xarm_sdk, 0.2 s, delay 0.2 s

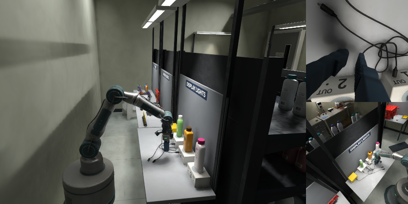R 432 -355 74, 12 5 -99, 86 49 13, 19. Base. Camera -543 -1043 776, 73 62 -29, 65 -76 2
arm.set_servo_cartesian([431.9, -354.7, 73.7, 172.7, 0.9, 119.3])
arm.set_gripper_position(179)
base.move(0.0, 0.0, 0.0)

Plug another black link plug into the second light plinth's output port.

arm.set_servo_cartesian([380.7, -319.3, 78.7, 168.3, 0.7, 89.3])
